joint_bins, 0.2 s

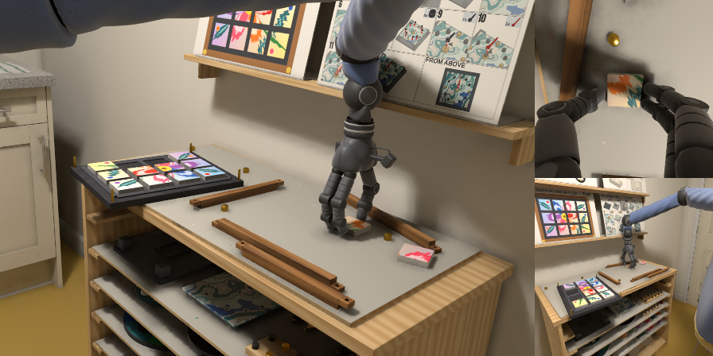R joints 110 51 -128 94 -68 10 -38, 787 -468 34, -1 -2 -100, -98 19 0, 62, tips 0 -43 177, 15 42 178, -15 41 178. Torso joints 641. Base. Camera -245 -902 493, 80 50 -33, 55 -83 7

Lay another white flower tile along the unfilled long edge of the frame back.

128 128 128 128 128 128 128 98 128 128 128 128 127 128 128 128 128 128 128 128 128
